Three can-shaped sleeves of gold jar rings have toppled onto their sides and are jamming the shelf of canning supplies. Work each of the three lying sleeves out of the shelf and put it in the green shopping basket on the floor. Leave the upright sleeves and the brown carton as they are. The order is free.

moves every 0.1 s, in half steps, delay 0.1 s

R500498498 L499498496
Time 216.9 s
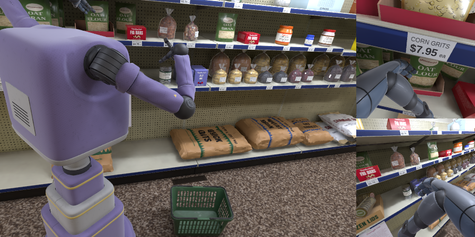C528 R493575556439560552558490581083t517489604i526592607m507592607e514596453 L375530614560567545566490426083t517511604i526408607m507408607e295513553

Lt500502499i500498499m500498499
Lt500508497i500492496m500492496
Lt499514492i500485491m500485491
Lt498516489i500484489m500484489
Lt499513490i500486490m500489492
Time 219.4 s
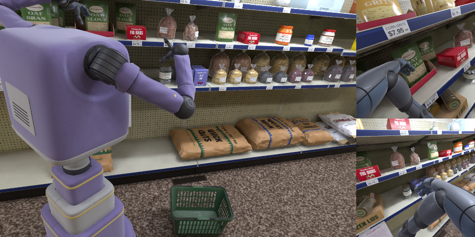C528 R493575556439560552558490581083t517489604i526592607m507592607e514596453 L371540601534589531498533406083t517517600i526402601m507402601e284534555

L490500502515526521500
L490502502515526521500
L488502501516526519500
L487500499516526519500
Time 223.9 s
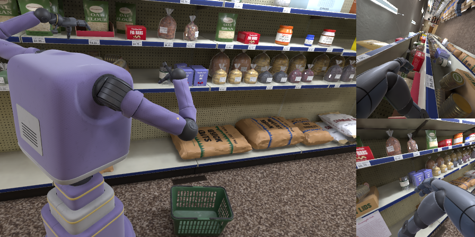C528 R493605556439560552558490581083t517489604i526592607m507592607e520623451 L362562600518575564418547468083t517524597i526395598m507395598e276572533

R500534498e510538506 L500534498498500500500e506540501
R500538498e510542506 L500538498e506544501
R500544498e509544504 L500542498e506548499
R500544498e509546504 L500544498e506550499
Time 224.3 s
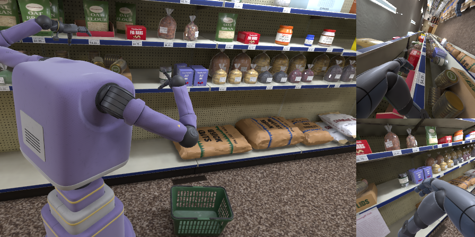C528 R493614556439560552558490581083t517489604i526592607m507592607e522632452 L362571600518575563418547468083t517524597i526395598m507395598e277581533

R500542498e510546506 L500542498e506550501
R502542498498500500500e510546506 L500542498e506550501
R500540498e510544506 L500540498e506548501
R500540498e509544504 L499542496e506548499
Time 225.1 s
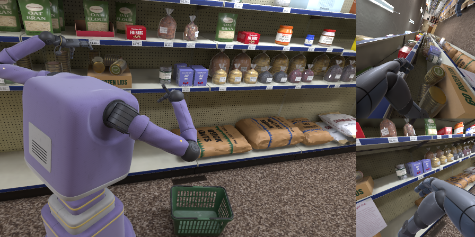C528 R493633556438560551558490581083t517489604i526592607m507592607e526651453 L363590600518575563418547468083t517524597i526395598m507395598e280603532

R498540498e510544506 L500540498e509550502
R500536498e510542506 L500536498e509548504
R500536498e509542504 L498538498e509548502
R500538498e509542504 L497538497e508548500
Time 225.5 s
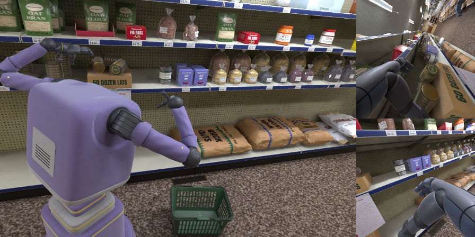C528 R493641556438560551558491581083t517489604i526592607m507592607e528658454 L363597600518575563418547468083t517524597i526395598m507395598e281611532

R500536498e509540504 L499534496e509546502
R500532498e511538506 L500532498e510544506
R500536498e511540506 L500536498e511546504
R500538498e511544506 L498538498e511550504
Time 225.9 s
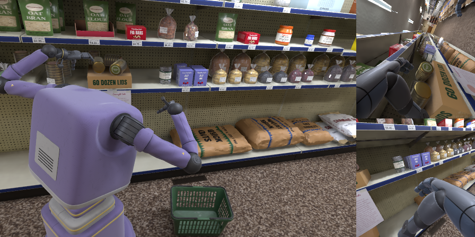C528 R493649556438560551558490581083t517489604i526592607m507592607e530666455 L363605600518575563418547468083t517524597i526395598m507395598e283622532

R499536496e512544508 L499536496e511552506
R497536497e512544508 L500536498e511552506
R498540498e511546506 L497542497e511556506
R500538498e510544506 L497540497e511554506
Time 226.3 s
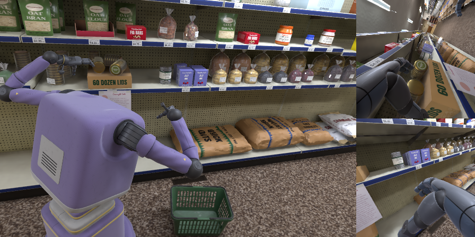C528 R493659556438560551558491581083t517489604i526592607m507592607e533678457 L363615600518575563418547468083t517524597i526395598m507395598e286637532

R500534498e511540506 L497534497e512548508
R499534496e512540508 L500532498e512548508
R498536498e512542508 L499534496e512552510
R498534498e512542508 L497536497e512554510
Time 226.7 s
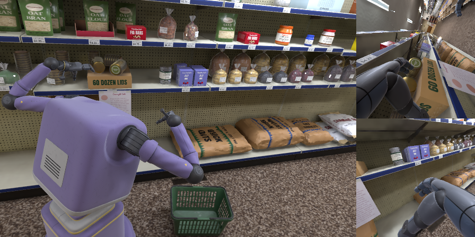C528 R493666556439560551558490581083t517489604i526592607m507592607e535684458 L362623600518575563418547468083t517524597i526395598m507395598e288646533

R497528497502500500500e512538510 L497530497e512548510
R497522497e515536513 L497524497e513542512
R500516498e510526510 L497516497502500500500e509532512
R499508496e505514503 L497510497e504522509
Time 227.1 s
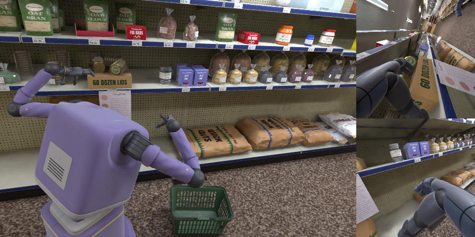C528 R493674556439560552558490581083t517489604i526592607m507592607e539694460 L362630600518575563418547468083t517524597i526395598m507395598e291659535

Re502506500 L497502495e502510508
Le499502506
hold
hold
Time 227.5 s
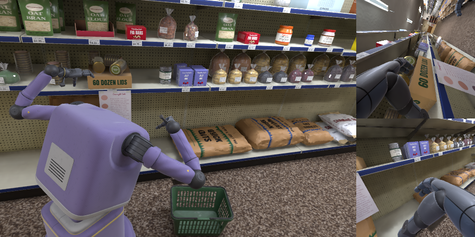C528 R493674556439560552558490581083t517489604i526592607m507592607e539694460 L362631599518575564418547468083t517524597i526395598m507395598e292661536

L500500498
R500508500e502508500 L502508500e501508514
R503526503498500502500e507520503 L502522502e506530525
R508548508497500503500e510538506 L503536503498500500500e511548530
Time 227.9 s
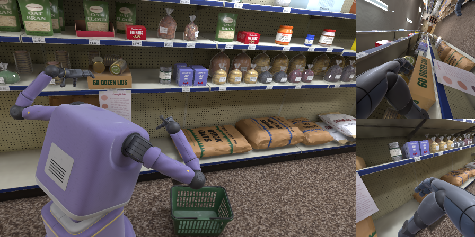C528 R493677556438560551558490581083t517489604i526592607m507592607e539696460 L362634599518575564418547468083t517524597i526395598m507395598e292664538

R509558512495500503500e508550510 L500538500e512554528
R506546509497498503500e506544511 L497528497e511548522
R503522503e503524505 L494512493502500500500e507530515
R502504498500500500500 L496500493e500514508
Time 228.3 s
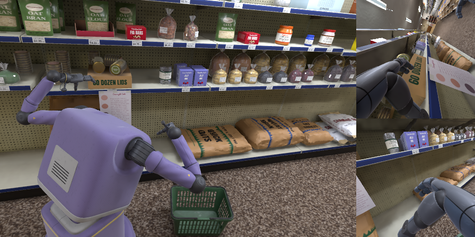C528 R495687558437560549557494582083t517489604i526592607m507592607e541704462 L362640600518575564418547468083t517524597i526395598m507395598e294674543

L497496495
hold
hold
R500500500 L501476487505500503500
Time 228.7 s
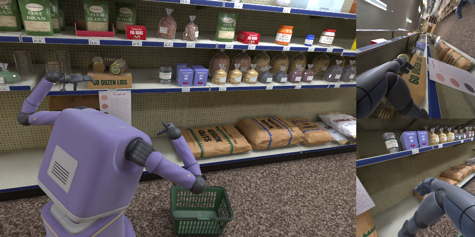C528 R495687558437560549558494581083t517489604i526592607m507592607e541704462 L362640599518575564418547468083t517524597i526395598m507395598e294675543

L503448477510500508500
L512428479511504512500
L521418493511508514500
L532416515509510514500e509402543
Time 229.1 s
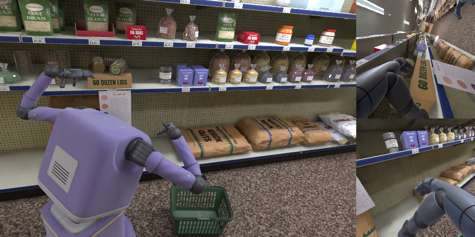C528 R495687558437560549558494581083t517489604i526592607m507592607e541704462 L364626596514571569413542474083t517524597i526395598m507395598e294661548

L539424537505510513500e517402539
L542440558505506511500e523408538
L540456571504502509500e526420533
R498498498 L532470571504496509500
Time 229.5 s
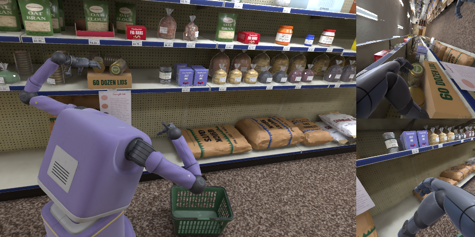C528 R495687558437560549558494581083t517489604i526592607m507592607e541704462 L372613608511570570409535479083t517524597i526395598m507395598e298642556

L525480566506494509500
L518488555508494507500
L511492543505494503500
L505494521502496502500
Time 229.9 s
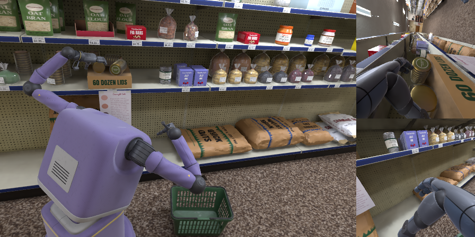C528 R495687558437560549558494581083t517489604i526592607m507592607e541704462 L376610619504568573408531476083t517524597i526395598m507395598e302634559

L499496506
hold
hold
L495506522500498500500
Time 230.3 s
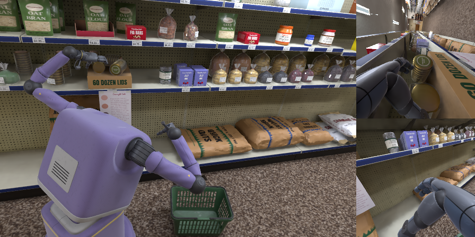C528 R495687558437560549558494581083t517489604i526592607m507592607e541704462 L377610621503568573408531475083t517524597i526395598m507395598e303632560

L490514545
L487520560500498500500
L487520562
L489518554e506506525
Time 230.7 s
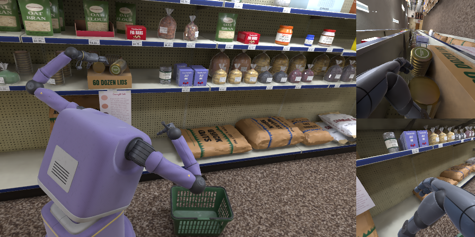C528 R495687558437560549558494581083t517489604i526592607m507592607e541704462 L375614632502568573408531474083t517524597i526395598m507395598e303634564

L493514541
L495506522
hold
hold
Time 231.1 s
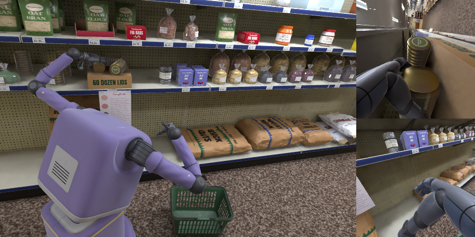C528 R495687558437560549558494581083t517489604i526592607m507592607e541704462 L373616639502568573408531474083t517524597i526395598m507395598e303636568

L501498496
Lt500498502i500506504m500506504
Lt500488507i500512507m500512507
Li500512507m500512507
Li500511505m500511505
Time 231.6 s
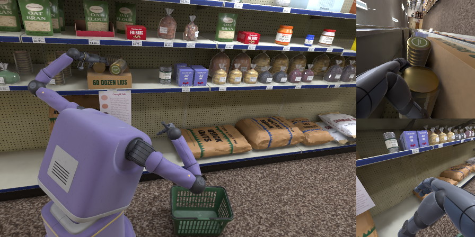C528 R495687558437560549558494581083t517489604i526592607m507592607e541704462 L374616639502568573408531474083t517519600i526402603m507402603e303636568

Lt500501500i500498499m500511502
Lt500509494m500511501
Lm500511501
Lm500509501
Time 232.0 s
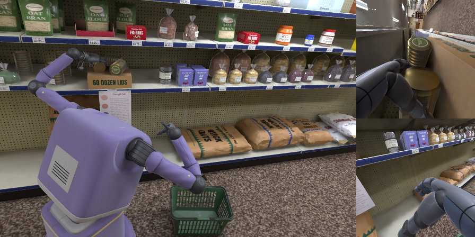C528 R495687558437560549558494581083t517489604i526592607m507592607e541704462 L374616639502568573408531474083t516519600i526407605m507407605e303636568

hold
Lm500509502
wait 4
Li500497500m500504502
Lt501488506i500515503m500510503
Lt501475509i500526501m500516502
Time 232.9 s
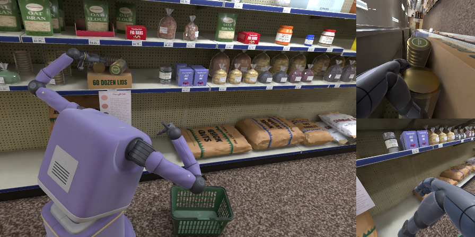C528 R495687558437560549558494581083t517489604i526592607m507592607e541704462 L374616639502568573408531474083t516523597i526408605m507408605e303636568

Lt502465509i500533498m500520501
Lt503469506i500529497
L498502498500500502500t503469504i500530496m500516500
Lt502470504m500516500
